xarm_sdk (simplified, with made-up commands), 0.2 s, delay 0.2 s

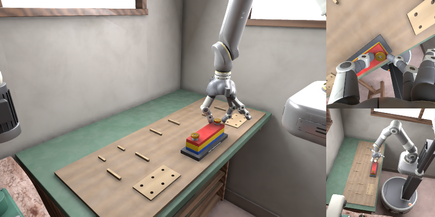R 454 -32 104, 0 0 -100, -56 -83 0, 35, tips 0 -30 176, 30 121 160, 0 28 178, -30 121 160. Base. Camera -1 708 516, 67 -62 -40, -68 -73 0
arm.set_servo_cartesian([454.2, -32.5, 103.9, 179.9, -0.2, -33.9])
arm.set_gripper_position(195)
arm.move_thumb(0.0, -30.3, 175.5)
arm.move_index(30.3, 121.0, 160.4)
arm.move_middle(0.0, 27.9, 178.2)
arm.move_ring(-30.3, 120.9, 159.9)
base.move(0.0, 0.0, 0.0)

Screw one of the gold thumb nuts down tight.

arm.set_servo_cartesian([455.2, -33.5, 103.7, 180.0, -0.2, 15.5])
arm.set_gripper_position(197)
arm.move_thumb(0.0, -30.7, 175.5)
arm.move_index(30.3, 124.6, 157.5)
arm.move_middle(0.0, 28.0, 178.2)
arm.move_ring(-30.3, 124.1, 157.7)
